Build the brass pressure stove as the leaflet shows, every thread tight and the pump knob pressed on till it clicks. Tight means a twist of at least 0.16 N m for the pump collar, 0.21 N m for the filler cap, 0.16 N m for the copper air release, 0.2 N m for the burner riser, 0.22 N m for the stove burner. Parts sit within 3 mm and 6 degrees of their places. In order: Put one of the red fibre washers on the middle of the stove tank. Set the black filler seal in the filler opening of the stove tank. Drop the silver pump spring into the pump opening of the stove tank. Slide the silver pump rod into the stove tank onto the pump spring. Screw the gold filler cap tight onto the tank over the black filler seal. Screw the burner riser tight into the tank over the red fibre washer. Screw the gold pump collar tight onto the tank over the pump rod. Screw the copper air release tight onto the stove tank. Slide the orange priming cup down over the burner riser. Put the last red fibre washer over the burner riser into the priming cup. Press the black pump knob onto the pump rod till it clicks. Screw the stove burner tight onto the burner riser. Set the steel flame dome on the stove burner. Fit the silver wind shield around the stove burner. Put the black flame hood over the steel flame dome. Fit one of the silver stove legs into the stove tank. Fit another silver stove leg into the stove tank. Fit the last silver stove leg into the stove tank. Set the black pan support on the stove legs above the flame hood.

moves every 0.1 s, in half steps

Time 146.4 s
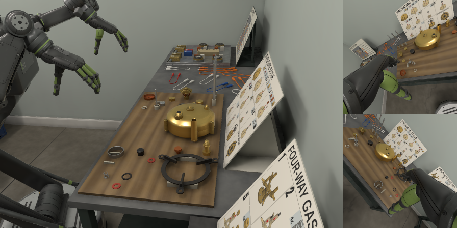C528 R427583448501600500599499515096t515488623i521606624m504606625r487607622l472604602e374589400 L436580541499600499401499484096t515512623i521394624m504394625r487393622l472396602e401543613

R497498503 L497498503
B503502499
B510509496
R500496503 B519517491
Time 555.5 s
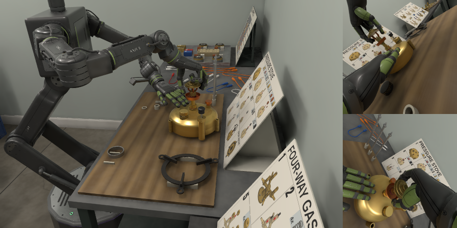C528 R515610500511599491594493532056t515511624i523582625m506582625r490540564l478540558e429567449 L493645526523592467448540575029t555396574i527357598m504346601r482356598l460377585e453604635

R501492501511494512500m500500501r500500502 Li500504504
R501490501512494513500r500500502l500500501
R501492501512488513500
R500496500508460509500l500499501 Lm501520517
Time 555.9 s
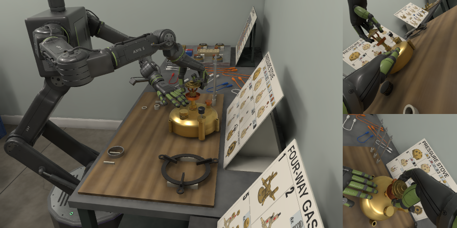C528 R515608500501600500591499541056t515511625i523582625m507582626r490540566l478540559e430567450 L493645526523591467448540575029t555396574i527358598m504347602r482356598l460377585e453604635

R500498500502430504500
R500498500500416500500 Li500503503
R500500503500410500500 Li500503502
R500500503500408500500 Li500503502
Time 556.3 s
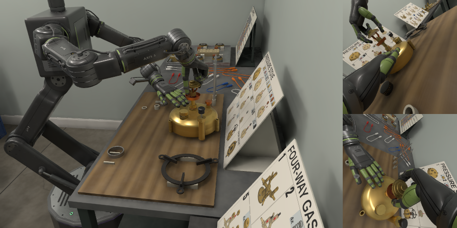C528 R515608500500600501558499582056t515511625i523582625m506582626r490540566l478539560e435569454 L493645526523591467448540575029t555396574i527358599m504347602r482356598l460377585e453604635

R500498503500412500500 Li500503502r500504504
R500498503501442499500 Li500502501m501520517
Li500501499
R497498500499496499500 Li500500498r501503504
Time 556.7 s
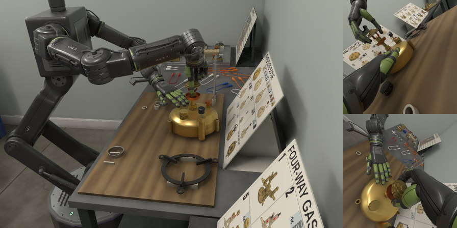C528 R515608500500600502518498598056t515511625i523582625m507582626r490540566l478539560e443570461 L493645526523592467448540575030t555396574i527357597m504346601r482355598l460377585e453604635

Li500500498m501520518r501503504
Rt500504500i500495500m500495500 Li500502500
Rt500512500i500488500m500488500 Lr501505505
R500498500 Li500501500m501522520
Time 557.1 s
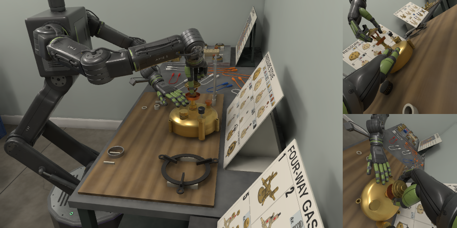C528 R515608500501600501518499598043t515516625i523574625m507574626r490540566l478539560e443570461 L493646526523592467448540575030t555396574i527357595m504345600r483354597l460377585e453604635

R500498500t500502499i500501500m500500499 Lm501523521r500505505
Rt501507499i500500499m500501499r500500498l501501498 Li500501502
Rt501513497i499495499m500498498r500500497
R500498503499504501500t501514497i499493499r500500497l501500497 Li499501502
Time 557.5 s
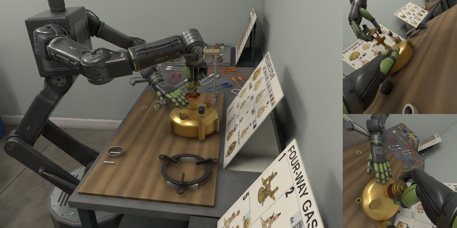C528 R515608499501600501519499598039t515520624i524575625m506572624r490540564l479540558e443570461 L493646526523592467448540575030t555396574i527357595m504345600r482355597l460377585e453604635

R500498503499540501500t501516497i499490499m500493498r500500497l501500497e473494473 Li499501502
R500496503500580500500r500500497 Li499501503r501505505
R499494504500594497500r500500497l500500498 Li500502503
R499496504501592499500i499490499m500498500r500500497l500500498
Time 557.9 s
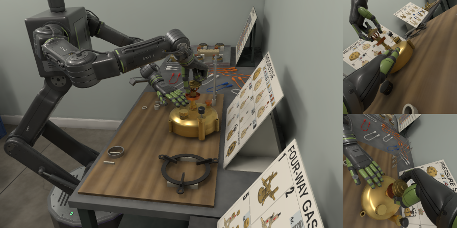C528 R515609500501600500567499574035t515521624i524574625m506568623r490540560l479539555e434569453 L493646526523592467448540575030t555396574i526357596m504345600r482355597l460377585e453604636

R502496504500590500500l500500498 L496528507i500502503m501524520r501505506
R502496504500590500500r500501497l500501498e482482487 Li500501502
R500496503500588500500 Li500502503
R501494501500592500500 Lm501525521
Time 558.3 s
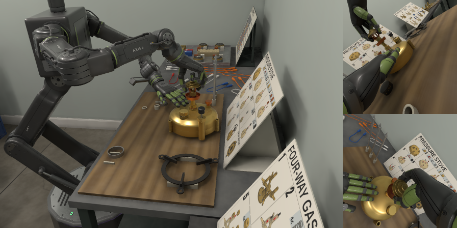C528 R514609501501600500598499518035t514520624i524573625m506568623r490541557l479540552e430566450 L493645526523592467448540575030t555396574i527356597m504346601r482355598l460377585e453604635

R501494501499598501500r500501499l500501499
R501494501499604501500 Lm502526521
R503496500499610501500
R503496500499612501500t503515497r499502499l500501499
